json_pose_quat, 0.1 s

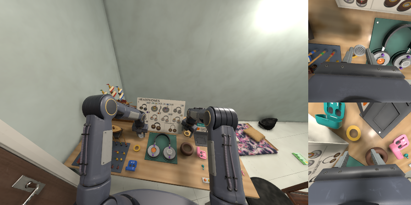R 585 -193 86, 0 0 -100, -72 -70 0, 69. L 510 168 99, 0 0 -100, -1 -100 0, 39. Base. Camera 59 11 808, 77 10 -63, 12 -99 0
{"right": {"position": [0.585, -0.193, 0.086], "rotation": [0.001, -0.921, 0.388, 0.001], "gripper": 0.069}, "left": {"position": [0.510, 0.168, 0.099], "rotation": [0.002, -1.000, 0.003, -0.002], "gripper": 0.039}, "base": [0.000, 0.000, 0.000]}

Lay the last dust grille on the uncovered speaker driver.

{"right": {"position": [0.602, -0.210, 0.071], "rotation": [0.002, -0.920, 0.392, -0.001]}, "left": {"position": [0.471, 0.113, 0.094], "rotation": [0.000, -1.000, 0.003, 0.000], "gripper": 0.036}}
